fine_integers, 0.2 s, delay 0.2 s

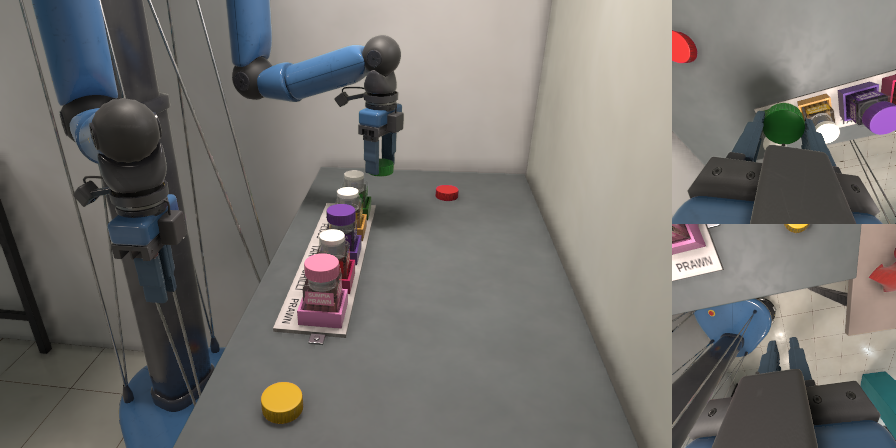R 309 -338 142, 0 0 -100, 36 -93 0, 17. L 372 225 146, 0 0 -100, -11 -99 0, 54. Base. Camera 830 -733 541, -46 77 -45, 86 50 -2
30933,-33802,14167,-30854,-5664,-29,1723,37183,22490,14577,31323,-1784,66,5363,0,0,0

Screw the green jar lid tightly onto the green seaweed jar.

30956,-33812,14161,-30855,-5664,-28,1723,32754,23433,14726,30409,7775,94,3972,-10,4,1
